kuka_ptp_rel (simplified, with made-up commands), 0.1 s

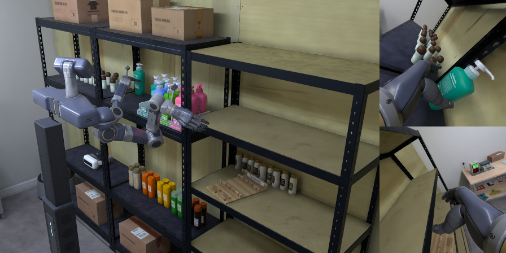R joints 9 72 34 113 -44 -92 46, 424 -549 486, 83 -28 -48, -32 -95 0, 77, tips 15 0 124, 21 93 125, 4 92 126, -13 93 122, -27 93 108. L joints -4 75 47 56 -70 -36 100, 755 499 433, 96 18 -23, 19 -98 0, 96, tips 13 5 124, 21 -110 122, 4 -113 124, -13 -113 120, -29 -106 101. Torso joints 828. Base. Camera -784 -1785 1139, 63 69 -37, 74 -67 0

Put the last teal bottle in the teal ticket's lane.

R: GRIP(77.3)
L: PTP_REL {A1 1.18, A2 0.84, A3 -0.73, A4 -2.92, A5 -1.66, A6 0.26, A7 2.57}
L: SET_thumb({thumb_x 1.0, thumb_y 3.6, thumb_z -0.5})
L: SET_index({index_x 0.0, index_y 3.4, index_z 1.2})
L: SET_middle({middle_x 0.0, middle_y 3.4, middle_z 0.5})
L: SET_ring({ring_x 0.5, ring_y 3.0, ring_z 1.0})
L: SET_little({little_x 0.7, little_y 1.1, little_z 1.0})
